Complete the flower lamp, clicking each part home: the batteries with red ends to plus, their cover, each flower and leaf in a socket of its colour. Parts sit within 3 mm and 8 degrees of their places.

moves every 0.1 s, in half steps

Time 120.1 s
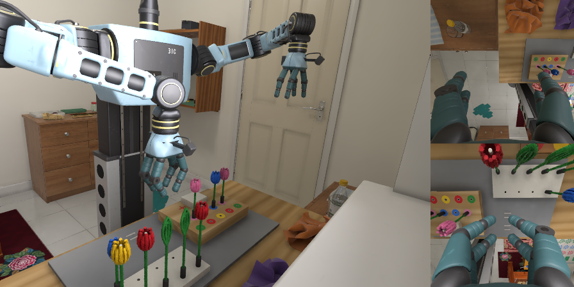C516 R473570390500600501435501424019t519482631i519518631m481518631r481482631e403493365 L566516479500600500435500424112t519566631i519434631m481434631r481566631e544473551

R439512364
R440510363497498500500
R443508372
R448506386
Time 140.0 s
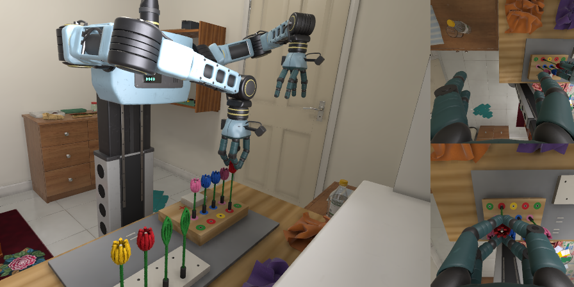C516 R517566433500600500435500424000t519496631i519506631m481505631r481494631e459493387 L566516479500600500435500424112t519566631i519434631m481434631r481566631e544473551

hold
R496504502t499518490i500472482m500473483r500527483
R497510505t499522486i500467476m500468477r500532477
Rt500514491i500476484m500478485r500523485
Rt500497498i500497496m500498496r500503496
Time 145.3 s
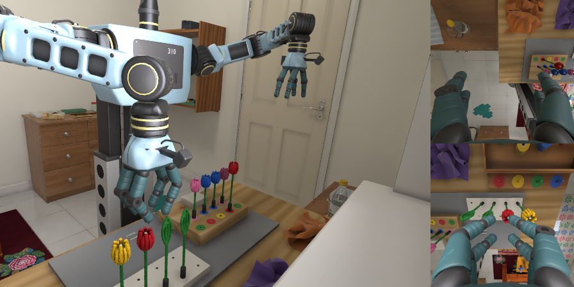C516 R474562352501600501436501423020t519482631i519518631m481518631r481482631e400491365 L566516479500600500435500424112t519566631i519434631m481434631r481566631e544473551

R485520472
R492514490
hold
hold
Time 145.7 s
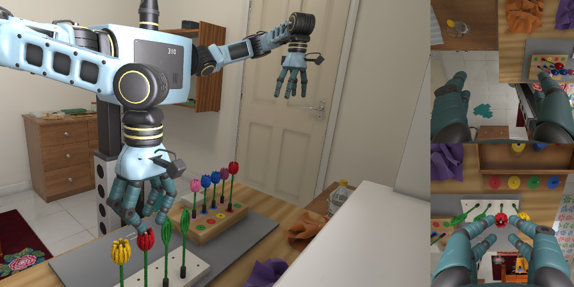C516 R473564350500600500436500423020t519482631i519518631m481518631r481482631e399492365 L566516479500600500435500424112t519566631i519434631m481434631r481566631e544473551

hold
hold
R499498502
hold
R500496503
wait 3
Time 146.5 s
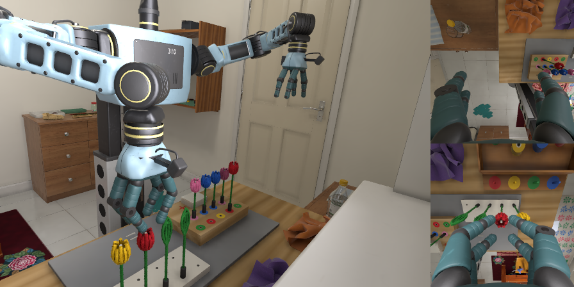C516 R473564350500600500436500423020t519482631i519518631m481518631r481482631e399492365 L566516479500600500435500424112t519566631i519434631m481434631r481566631e544473551

R498510503
R499520504
R499534504
R498542503t500504500i500496500m500496500r500505500
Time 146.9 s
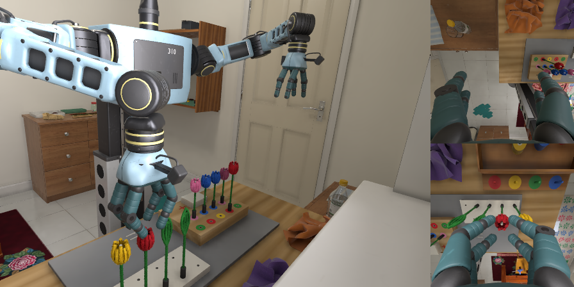C516 R474567350500600500436500423019t519482631i519518631m481518631r481482631e400493365 L566516479500600500435500424112t519566631i519434631m481434631r481566631e544473551

R498540503
R499532502t500504500m500496500
R499518502t500501500i500499500m500499500r500501500
Rt500504499i500494498m500493498r500507498
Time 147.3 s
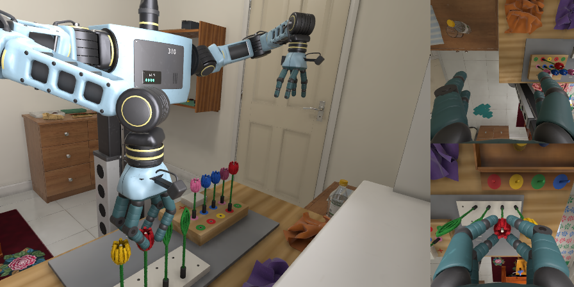C516 R473572351500600500436500423012t519486631i519514631m481514631r481487631e401495365 L566516479500600500435500424112t519566631i519434631m481434631r481566631e544473551

Rt500510496i500485494m500485494r500515494
Rt500514494i500479490m500479490r500522489
Rr500519490
Rt500511495i500482491m500483491r500518490
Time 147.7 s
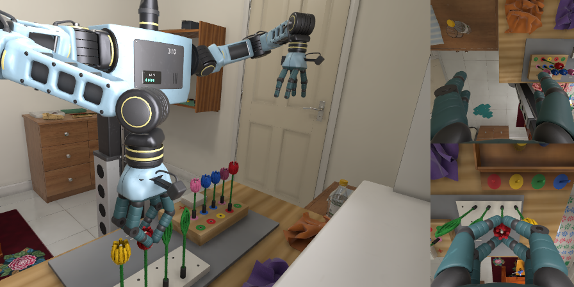C516 R473573351500600500436500423000t519493628i519507628m481506628r481494628e401495365 L566516479500600500435500424112t519566631i519434631m481434631r481566631e544473551

Rm500485492r500517491
Ri500485493m500486493r500516492
hold
hold
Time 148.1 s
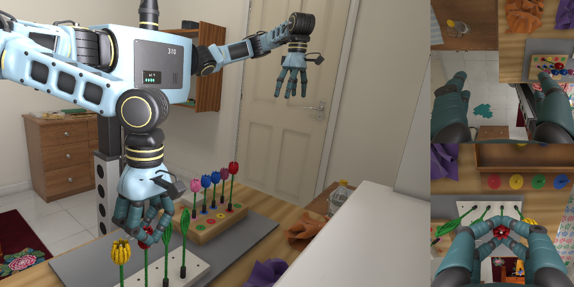C516 R473572351500600500436500423000t519494628i519505628m481505628r481494628e401495365 L566516479500600500435500424112t519566631i519434631m481434631r481566631e544473551

Rt499498503i500502503m500502503r500499502
hold
Rt499500502i500500502m500501502r500501502
Rt500503501i500497501m500498501r500503501
Rt500501500i500499500m500499500r500501500
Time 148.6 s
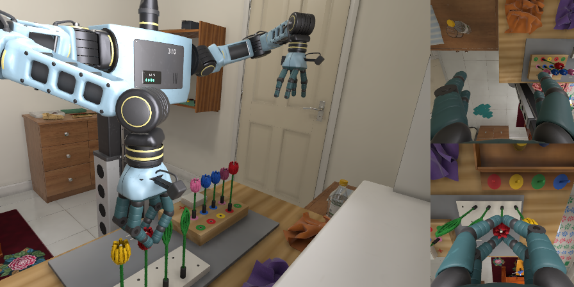C516 R473572351500600500436500423000t519493631i519507631m481508631r481493631e401495365 L566516479500600500435500424112t519566631i519434631m481434631r481566631e544473551

Rt500506497i500490495m500490495r500510495
R499494502t500512494i500481490m500481490r500519490
R499480502t500515492i500477487m500477487r500522487
R498458503t500510496i500484492m500485493r500515492
